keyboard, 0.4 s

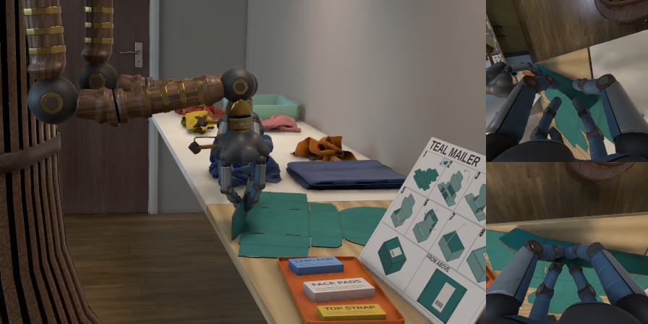R 17 462 1742, 9 100 1, 61 -6 79, 5, tips 0 -16 175, 9 -3 172, -3 8 179, -10 -3 179. L -1 416 1977, -4 67 -74, -65 55 53, 40, tips 0 29 178, 30 0 179, 0 -30 179, -30 -1 179. Base. Camera 1323, 1 20 98, 100 -3 0

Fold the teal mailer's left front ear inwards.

R> a3 x5 L> d18 f27 s4 x1
